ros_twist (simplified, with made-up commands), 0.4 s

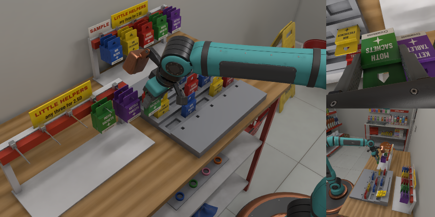R 639 17 184, 39 -15 -91, 34 94 -1, 57. Camera 313 716 854, 28 -68 -68, -91 -40 2

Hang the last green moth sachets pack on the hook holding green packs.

twist: {linear: {x: 0.077, y: 0.206, z: -0.004}, angular: {x: 0.00, y: 0.02, z: -0.01}}
gripper: {position: 0.055}
